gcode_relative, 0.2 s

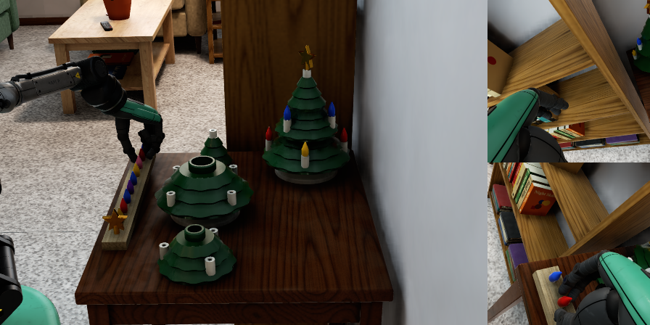R 428 -231 33, 1 0 -100, 94 34 1, 16, tips 15 31 124, 23 63 125, 6 62 125, -10 40 66, -22 39 60. L 490 -84 323, 0 0 -100, -100 0 0, 96, tips 15 12 123, 21 -106 124, 4 -106 125, -13 -107 122, -28 -104 102. Camera 169 -1526 605, 31 85 -42, 93 -36 -3

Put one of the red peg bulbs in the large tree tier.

T1 G91 G1 X0.0 Y0.0 Z0.0 A0.0 B0.0 C0.0 S9.7
T1 M100 (thumb) 0.1 2.2 0.0
T1 M100 (index) 0.0 -3.3 0.1
T1 M100 (middle) 0.0 -3.4 0.1
